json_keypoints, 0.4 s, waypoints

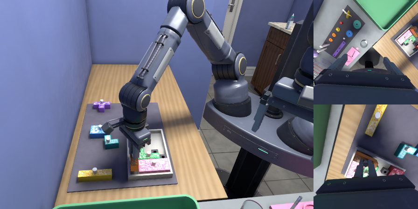R 536 -239 87, 0 0 -100, -12 -99 0, 13. L 430 117 334, 0 0 -100, 0 -100 0, 110. Base. Camera 871 143 627, -62 -55 -56, -70 71 7
{"right": {"points": [536.1, -239.2, 206.6, 538.0, -222.3, 86.7, 534.0, -255.4, 86.6]}, "left": {"points": [430.2, 116.8, 453.7, 430.0, 51.8, 333.7, 430.0, 181.8, 333.7]}, "base": [0.0, 0.0, 0.000]}

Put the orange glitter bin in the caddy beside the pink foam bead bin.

{"right": {"points": [535.7, -239.1, 197.6, 537.1, -228.9, 77.6, 534.5, -248.7, 77.6]}, "left": {"points": [430.1, 116.9, 453.7, 430.1, 51.9, 333.7, 430.0, 181.9, 333.7]}, "base": [-0.2, 0.1, 0.000]}
